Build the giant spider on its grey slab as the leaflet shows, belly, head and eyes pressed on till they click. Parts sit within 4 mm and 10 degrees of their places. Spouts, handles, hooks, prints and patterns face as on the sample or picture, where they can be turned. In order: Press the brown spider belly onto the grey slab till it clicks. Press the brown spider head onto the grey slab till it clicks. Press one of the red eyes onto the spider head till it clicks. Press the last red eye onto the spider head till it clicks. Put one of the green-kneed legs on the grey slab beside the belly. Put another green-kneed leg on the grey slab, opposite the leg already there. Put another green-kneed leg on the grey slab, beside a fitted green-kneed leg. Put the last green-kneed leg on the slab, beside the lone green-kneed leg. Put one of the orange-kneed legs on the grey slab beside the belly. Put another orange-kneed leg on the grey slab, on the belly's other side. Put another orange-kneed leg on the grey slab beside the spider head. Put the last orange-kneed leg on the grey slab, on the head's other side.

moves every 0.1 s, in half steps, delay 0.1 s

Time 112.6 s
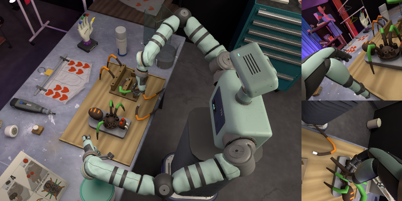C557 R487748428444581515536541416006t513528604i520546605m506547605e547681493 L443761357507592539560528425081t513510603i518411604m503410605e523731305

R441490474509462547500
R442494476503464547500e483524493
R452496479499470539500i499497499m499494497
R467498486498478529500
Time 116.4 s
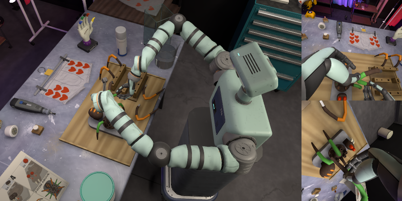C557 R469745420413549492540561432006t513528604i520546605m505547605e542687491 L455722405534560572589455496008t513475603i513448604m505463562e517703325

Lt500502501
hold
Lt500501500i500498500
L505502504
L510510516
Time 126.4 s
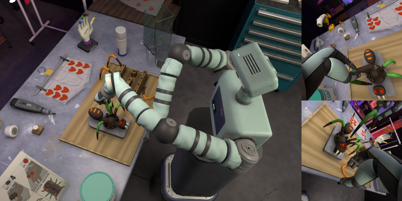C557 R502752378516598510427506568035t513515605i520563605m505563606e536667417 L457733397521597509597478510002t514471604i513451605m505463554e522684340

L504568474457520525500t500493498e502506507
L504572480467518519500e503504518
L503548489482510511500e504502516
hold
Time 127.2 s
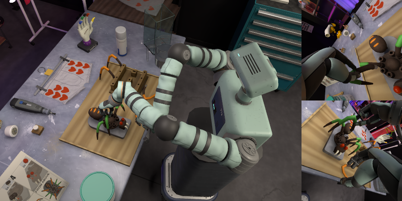C557 R502752378516598509427506568035t513515605i520563605m505563606e536667417 L457749391504598478600496500002t513471604i513451605m505463554e522684343

R520490537507480506500
R528484559509468511500
R536480574512460514500
R541480579512456514500
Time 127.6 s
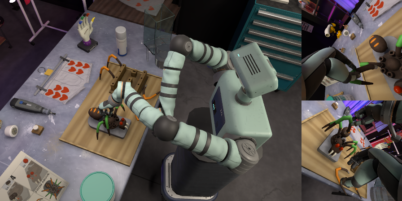C557 R506750388507598517415497553035t513515605i520563605m505563606e537662423 L456749391504598479600496500002t513471604i513451605m505463554e522684343

R538482576512458514500e513468567
R530486559509468511500
R521490540506478508500
R511494520503488503500
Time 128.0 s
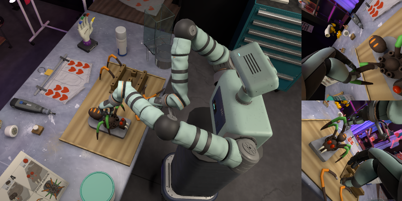C557 R513747403491597523405485527035t513515605i520563605m505563606e541654436 L457749391504598478600496500002t513471604i513451605m505463554e522684343

hold
L503498497
hold
hold
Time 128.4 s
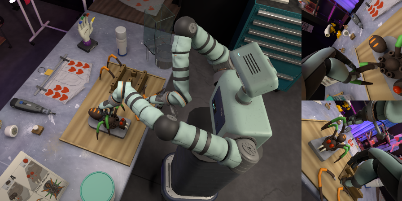C557 R513746405490597524404484523035t513515605i520563605m505563606e541653439 L457750391504598478600496500002t513471604i513451605m505463554e522684343

hold
L502506499493502502500
L501520498488506505500
L501534496486506506500
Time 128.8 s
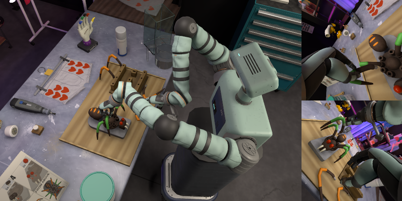C557 R513746405490597524404484523035t513515605i520563605m505563606e542653439 L457751391503597475600497499002t513471604i513451605m505463554e522685344

L503544497484506506500
L502538499
L502524499497502503500
L503512497
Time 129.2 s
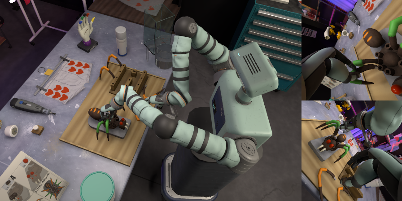C557 R513746405490597524404484523035t513515605i520563605m505563606e541653439 L456759390499594467600499496002t513471604i513451605m505463554e522690347

L504502499500500500500
L504496499
hold
hold
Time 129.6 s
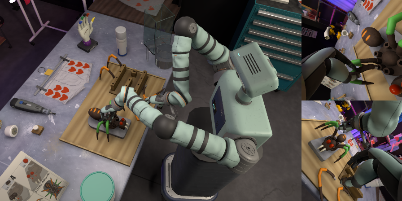C557 R513746405490597524404484523035t513515605i520563605m505563606e542653439 L456761390498594466600500496002t513471604i513451605m505463554e522691347

L502500499
L503506497
L503512497
L502514499
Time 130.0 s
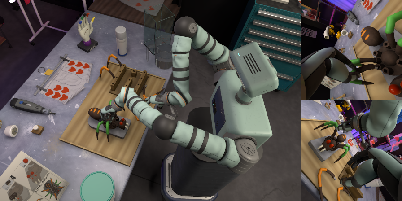C557 R513746405490597524404484523035t513515605i520563605m505563606e541653439 L456762390498594467600500496002t513471604i513451605m505463554e522692347

hold
hold
hold
L502502501t500487496i502513496
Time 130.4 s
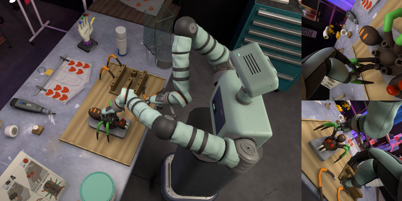C557 R513746405490597524404484523035t513515605i520563605m505563606e541653439 L456764390498594467600500496002t513471604i513451605m505463554e522693347

L502504501t501479492i504521491
L504508501t503475489i505524488
L504512501i505525488m500499499
L502516501
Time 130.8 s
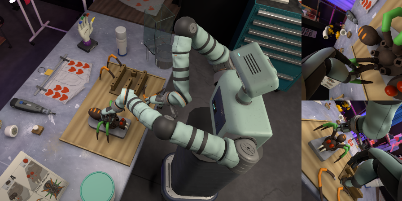C557 R513746405490597524404484523035t513515605i520563605m505563606e541653439 L456765390498594467600500496000t512470604i513451605m505463554e522694348

L502518501i505524488
L504516501m500500499
L504514501
hold
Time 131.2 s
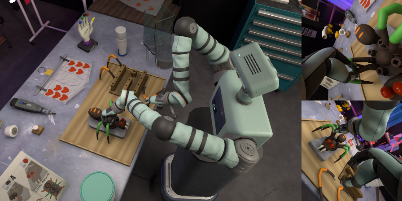C557 R513746405490597524404484523035t513515605i520563605m505563606e541653439 L456768390498594466600501496000t512470604i513451605m505462553e521696348

hold
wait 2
Rt500498500i499504501m500497498
Rt500490501i497513502m499485489
Rt500481500i496520500m499475473
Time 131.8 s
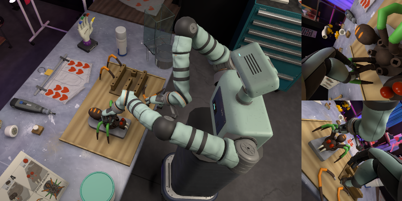C557 R513746405490596524404484523036t513515605i520564606m505562605e541653439 L456768390498594466600501496000t512470604i513451605m506462553e521697349

Rt500478498i495520497m500480465
Rt500484497i495513496m501490471
Rt500491498i497506498m501498487
Rm500499495
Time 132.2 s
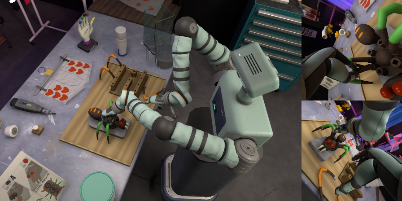C557 R513746405490596524404484523053t513495605i515585605m505537573e541653439 L456768390498594466600501496000t512470604i513451605m506462553e521697349

Rm500500497
hold
Lt504482493i504519492
L502500499t501494498i501507498
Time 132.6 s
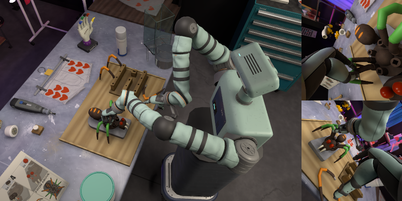C557 R513746405490596524404484523061t512489603i513589604m505537563e541653439 L456768390498594466600501496000t512470604i513451605m506462553e521697349

L502494499t500501500i500499500
Lt500501500i500499500
Lt500501500i500499500
Lt500502500i500498500
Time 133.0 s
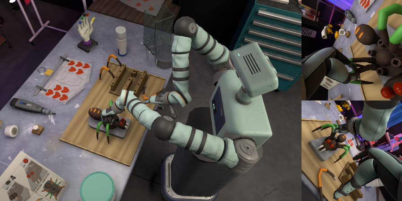C557 R513746405490597524404484523061t512489603i513589604m505537563e541653439 L456768390498594467600500496004t512472604i513449606m506462553e521696348

L504492499t500505500i500494500m500500501
L504470507t501505500i500494499m500499503
L502448513502504501500i500496500m500500504
L496438499511516503500m500501507e499452462
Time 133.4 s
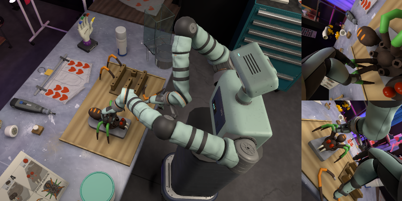C557 R513746405490597524404484523061t512489603i513589604m505537563e542653439 L456764391498594467600500495012t512477604i513444605m506462555e522695348

L490442476521530506500e492442422
L485466454527540506500m500500502e489466386
L482492436532546504500m500500502
L480506429535548502500
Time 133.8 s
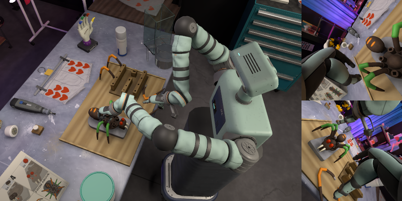C557 R513746405490597524404484523061t512489603i513589604m505537563e541653439 L453755386488598484596507471013t513478604i513443606m506463560e521685333

L480512429534548500500
L481514432533544495500m500500501
Re498500501 L479512437531540495500e509590409
L475512438531540493500e512636426
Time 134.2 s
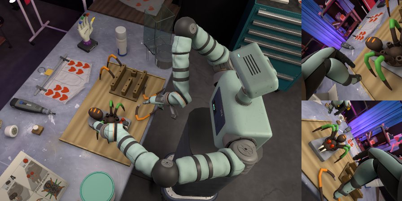C557 R513746404490596524404484523061t512489603i513589604m505537563e542653439 L448758372489599513581517443012t513478604i513443606m506463562e521692306

L473514431533542489500e510642467
L477514437530538490500
L485510454523528492500
L495506475514516494500
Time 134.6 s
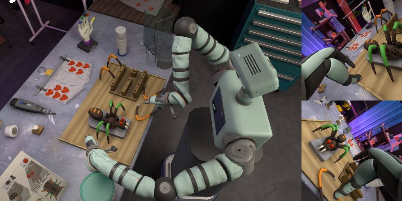C557 R513746404490596524404484523061t512489603i513589604m505537563e542653439 L443760359503593536563526427012t513478604i513443606m506463562e523718298

hold
hold
hold
L504498501
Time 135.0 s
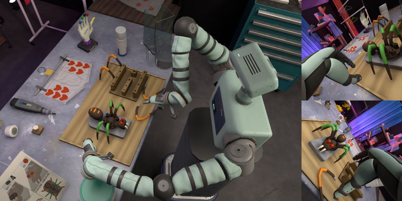C557 R513746405490597524404484523061t512489603i513589604m505537563e542653439 L443761357506592540560528425012t513478604i513443606m506463562e522721301

hold
hold
L503498505
hold
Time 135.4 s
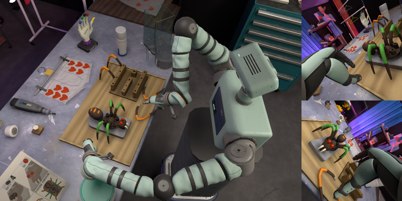C557 R513746404490596524404484523061t512489603i513589604m505537563e542653439 L443761357506592540560528425012t513478604i513443606m506463562e522721301

hold
L504496501
hold
R502488499
R504466495
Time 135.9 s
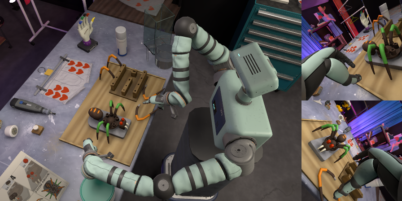C557 R513746405490596524404484523061t512489603i513589604m505537563e542653439 L443761357506592539560528425012t513478604i513443606m506463562e522721302

R499452502500494500500t500504501i499497501
R473464536503474497500t500509501i499491501
R445488571504458495500t500512501i500488501
R432508592504450495500t500513500i500488500
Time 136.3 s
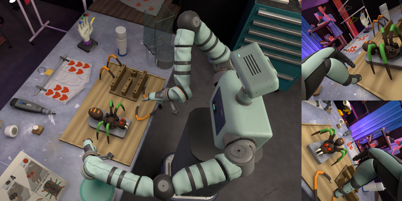C557 R512739405489596524403485518058t513492604i513587605m505537563e544651449 L443761357506592540560528425012t513478604i513443606m506463562e522721302

R428516599506448495500t500512500i500489500
R426520599507448496500t500512500i500488500
R430518594507448498500t500513500i500488500
R431516590507446498500t500511500i500488500
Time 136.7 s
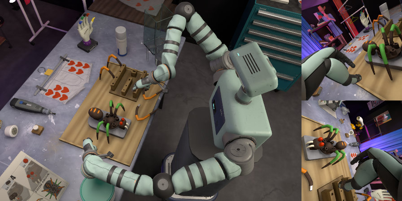C557 R496741424485596523402490481034t513507604i512571605m505537563e547666484 L442762358506592539560528425012t513478604i513443606m506463562e522721302

R432516586507448498500t500509500i500495500
R436516579506452500500t500502500i500495500e518518524
R442514574506456500500t500503500
R443512571508460502500t500502499i500495499m500500499e493526508
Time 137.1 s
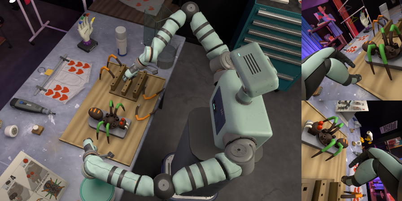C557 R478747447478595520420494441015t513520605i513559605m505537563e555675497 L443761357506592539560528425012t513478604i513443606m506463562e522722302

R444510569507462504500t500507498i501491498m500500497e489566524
R445510571508460502500t500501500i500501500m500499500e484586524
R443512579508456502500i500503501m500500501
R438516581507452504500
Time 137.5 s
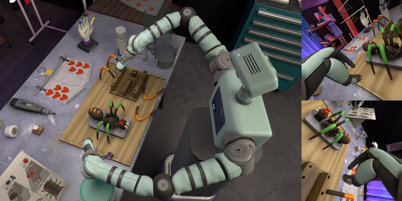C557 R464750463472594518441498419008t513524603i513553604m505536561e553686501 L442761357506592539560528425012t513478604i513443606m506463562e522721302

R448524562505462506500
R464528535503478503500
R483518514e476538482 Le498502508
R499504502501498502500e489518495
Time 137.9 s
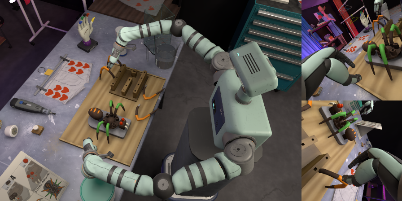C557 R452756477466593512465499406012t513522604i513556606m505537562e545702497 L442761358506592539560528425012t513478604i513443606m506463562e522721301

Re499502498
hold
hold
hold
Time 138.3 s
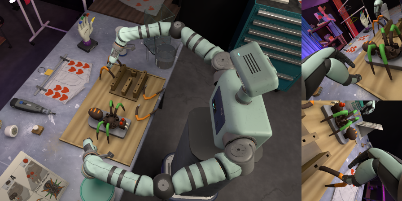C557 R452756477465593512466499406012t513522604i513557606m505537562e545704497 L443761357506592539560528425012t513478604i513443606m506463562e522721302

hold
R499496496
hold
hold
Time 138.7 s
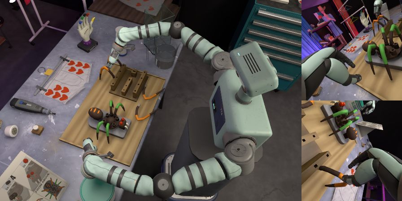C557 R451757477465593512466499406012t513522604i513557606m505537562e544704497 L442762358506592539560528425012t513478604i513443606m506463562e522721302

R503494497
R503496497
hold
R500504500
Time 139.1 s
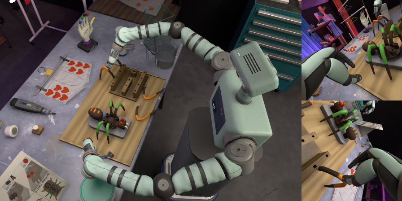C557 R451756477465593512466499406012t513522604i513557606m505537562e544704497 L443761357506592539560528425012t513478604i513443606m506463562e522721302

R496516501e488526490
R493524502e489536488
R493528502e488536486
R493524502t500505500i500495500e484534485
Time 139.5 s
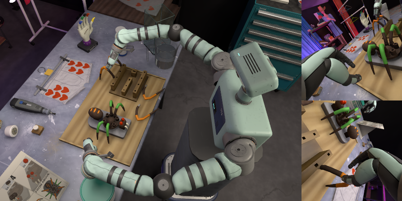C557 R450760477465593512466499406012t513522604i513557606m505537562e543708496 L443762358506592539560528425012t513478604i513443606m506463562e522722302

R495522503
R498516499502500501500t500505500i500494500
Rt500504500i500494500
R502498499t500504500i501494500
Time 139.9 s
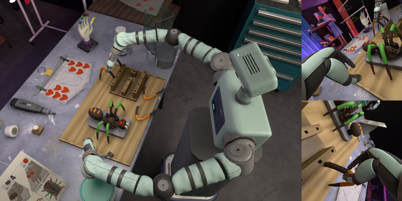C557 R448766478466593512466500406005t513526604i513552606m505537562e541713494 L442761358506592539560528425012t513478604i513443606m506463562e522722301

Rt500502500i500497499
Rt500506498i501493497m500500498
Rt501507497m500500497
Rt501509498i502492498
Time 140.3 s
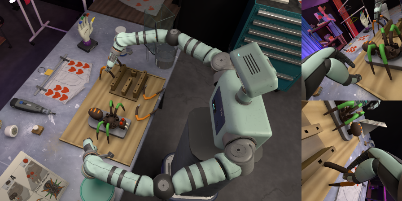C557 R448766478465593512466500406003t513527605i513549606m505537562e541713493 L443761357506592539560528425012t513478604i513443606m506463562e522722301

Ri501492498m500500497
Rt500508498
R504484499m500500497
R503456497
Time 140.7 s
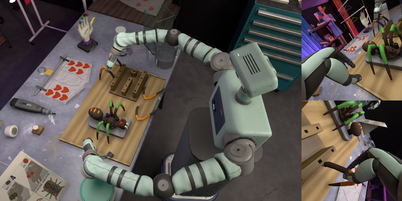C557 R448766478465593512466500406003t513528605i513549606m505537558e541713494 L443761357506592539560528425012t513478604i513443606m506463562e522722301

R501436477500496500500
R500432439501486502500t501508498m500500498
R497440405501478504500
R495450386500476506500e470480468
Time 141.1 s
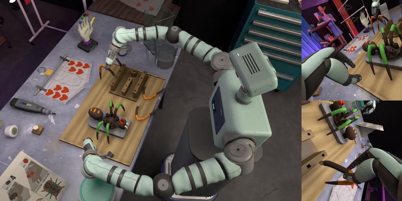C557 R448755472464593511470500404003t512528605i513549606m505537556e540708493 L443761358506592539560528425012t513478604i513443606m506463562e522722301

R493456379500474506500e467482459
R493458379500472506500e459484448
R493456379500472506500
R495458379500472506500
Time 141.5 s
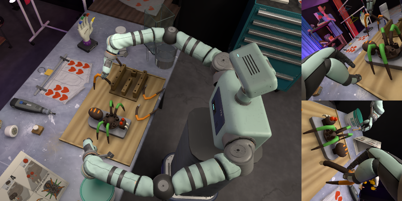C557 R445745446459591504490500400003t513528605i513549606m505537555e534703485 L442761357506592539560528425012t513478604i513443606m506463562e522722301

R497464380498474506500
R495470379498474506500
R495488386500474506500
R497516401498478506500
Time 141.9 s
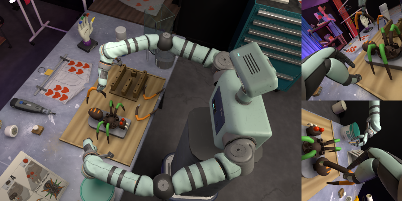C557 R444737418455589494511499401003t513528605i513549606m505537555e526702470 L443761357506592539560528425012t513478604i513443606m506463562e522722301

R498544424498482506500
R499570449499488504500
R502578473499494502500
R503568489
